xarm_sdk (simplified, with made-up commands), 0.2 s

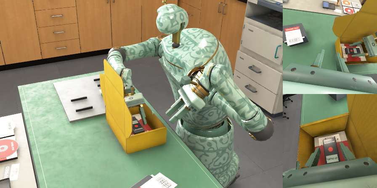R 498 286 818, -9 67 -74, 99 12 -2, 62. L 419 460 953, 69 -8 -72, -11 -99 1, 36. Base. Camera 801 1321 1582, -26 -83 -50, -95 30 0
right.set_servo_cartesian([497.6, 286.2, 818.4, -178.7, -42.2, 95.9])
right.set_gripper_position(481)
left.set_servo_cartesian([418.8, 459.5, 952.9, 179.2, -44.2, -5.6])
left.set_gripper_position(280)
base.move(0.0, 0.0, 0.0)

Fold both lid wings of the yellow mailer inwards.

right.set_servo_cartesian([495.7, 261.4, 859.9, -178.8, -42.2, 95.4])
left.set_servo_cartesian([418.6, 459.4, 953.2, 179.2, -44.2, -5.6])
